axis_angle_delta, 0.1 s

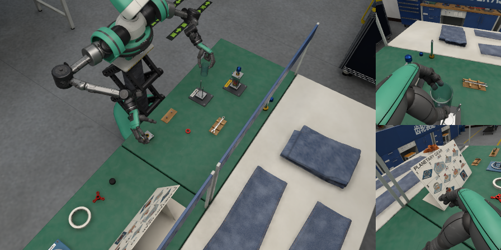R 525 -449 270, 70 27 -67, 34 -94 -2, 96, tips 15 -12 123, 21 106 124, 4 106 125, -13 107 122, -28 104 102. L 486 113 238, 31 -57 -76, -88 -47 0, 41, tips 16 -18 124, 24 -73 125, 6 -73 125, -10 -43 56, -22 -42 50. Base. Camera 1125 -1016 1574, -30 45 -84, 82 57 2

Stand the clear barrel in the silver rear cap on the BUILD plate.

right position: 0.0 0.0 0.0
left position: -0.5 -0.7 -1.5; rotation: -0.02 0.09 -1.00 1.1; gripper: 2.6; thumb: 0.0 -1.2 -0.2; index: -0.2 0.6 -0.1; middle: 0.0 0.7 -0.2; ring: 0.0 0.0 0.0; little: 0.1 0.1 0.1
base: 0.0 0.0 0.0
